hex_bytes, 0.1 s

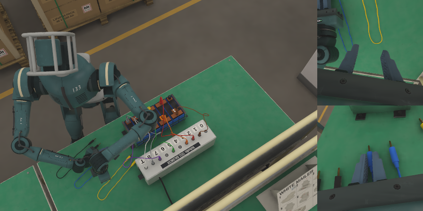R -361 1602 561, 56 57 60, 73 0 -68, 10. L -327 1398 364, -12 99 0, 44 6 -89, 44. Base. Camera 1617, -4 88 47, 100 4 0

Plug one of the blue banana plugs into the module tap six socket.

800800800800800800FDD80080080080080080098B800800800
